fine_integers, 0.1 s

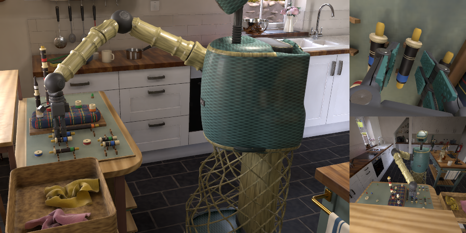R 857 -42 50, -1 0 -100, 11 -99 0, 40. Base. Camera 724 1599 741, -22 -91 -36, -97 23 1
85747,-4220,5040,-31338,-1755,94,4023,0,0,0

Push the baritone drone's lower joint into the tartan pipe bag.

85768,-4244,4610,-31336,-1761,79,4021,-9,0,-4
